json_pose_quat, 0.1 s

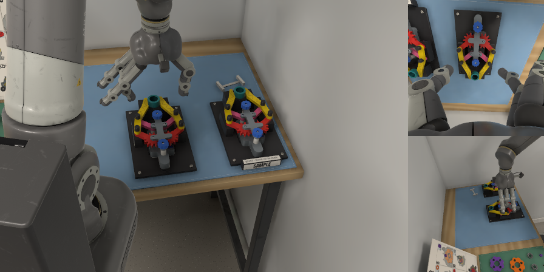R 478 -69 956, 0 0 -100, -34 94 0, 102, tips 0 -64 176, 30 122 159, 0 61 178, -30 125 157. Base. Camera -345 -258 1658, 70 6 -71, 14 -99 5
{"arm": {"position": [0.478, -0.069, 0.956], "rotation": [0.001, -0.175, 0.985, 0.001], "gripper": 0.102, "thumb": [0.000, -0.064, 0.176], "index": [0.030, 0.122, 0.159], "middle": [0.000, 0.061, 0.178], "ring": [-0.030, 0.125, 0.157]}, "base": [0.000, 0.000, 0.000]}

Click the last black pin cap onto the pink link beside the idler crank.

{"done": true}
